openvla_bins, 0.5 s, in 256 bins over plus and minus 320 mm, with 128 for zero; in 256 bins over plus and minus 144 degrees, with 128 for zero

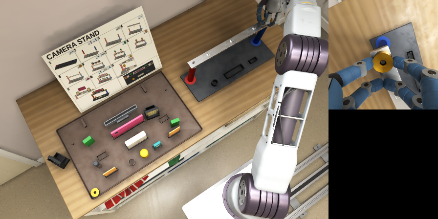R 422 -379 1119, 0 34 94, 20 92 -33, 26, tips 18 -21 147, 18 21 147, -18 6 142, -18 -7 142. Camera 1097, 0 -34 -94

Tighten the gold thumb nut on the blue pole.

128 127 128 128 130 132 23 128 123 130 128 134 130 128 129 129 128 126 129
